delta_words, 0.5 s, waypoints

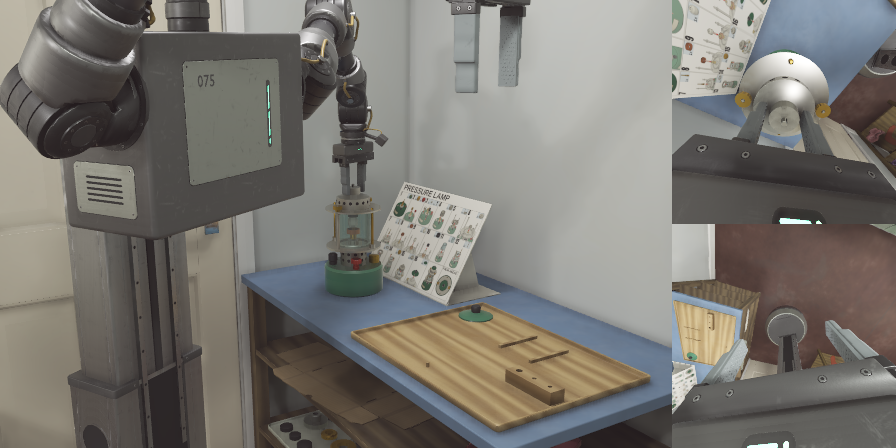R 158 34 784, 0 100 0, -53 0 -85, 110. L 40 363 1921, 0 100 0, -70 0 -72, 47. Base. Camera 639, 0 23 97, 100 2 0

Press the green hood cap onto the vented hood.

R right 0 L right 6 up 44 near 5 tipright 1 B500500500
